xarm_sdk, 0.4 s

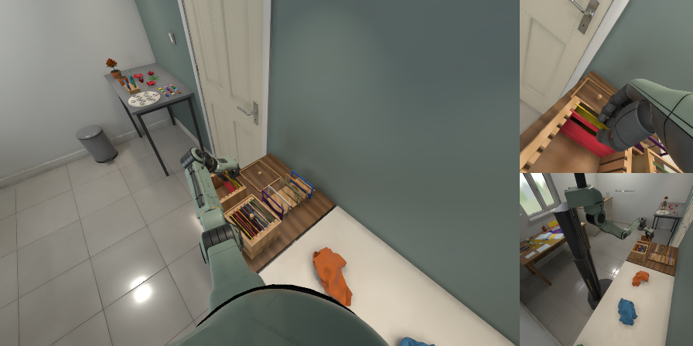R 691 353 146, 7 -5 -100, 84 -54 9, 12, tips 19 41 149, 30 72 150, 8 72 150, -14 49 78. Base. Head 17 47. Camera 106 23 889, 65 19 -74, 29 -96 0
arm.set_servo_cartesian([691.3, 352.8, 146.0, 174.9, 0.3, 57.3])
arm.set_gripper_position(89)
arm.move_thumb(19.4, 40.6, 148.6)
arm.move_index(30.4, 71.6, 150.0)
arm.move_middle(8.1, 72.0, 150.2)
arm.move_ring(-13.5, 48.6, 78.3)
base.move(0.0, 0.0, 0.0)
head.move(16.7, 47.4)

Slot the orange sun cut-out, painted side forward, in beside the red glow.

arm.set_servo_cartesian([696.4, 335.6, 184.4, 174.7, 1.6, 57.4])
arm.set_gripper_position(91)
arm.move_thumb(19.4, 40.4, 148.7)
arm.move_index(30.4, 71.9, 150.0)
arm.move_middle(8.1, 71.0, 150.2)
arm.move_ring(-13.5, 48.7, 79.4)
